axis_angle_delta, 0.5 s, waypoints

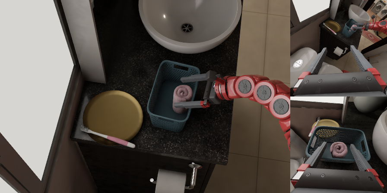R 571 -484 119, 81 -8 -59, -10 -99 0, 80. L 617 -15 261, 15 -81 -57, -79 -44 41, 80. Camera 558 140 1344, 9 -43 -90, -99 -17 -2

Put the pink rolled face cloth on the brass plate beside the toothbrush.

right position: 0.4 -0.1 -1.6; rotation: -0.63 0.39 -0.67 0.2
left position: 0.0 0.0 0.0; rotation: -0.60 -0.78 -0.19 0.1
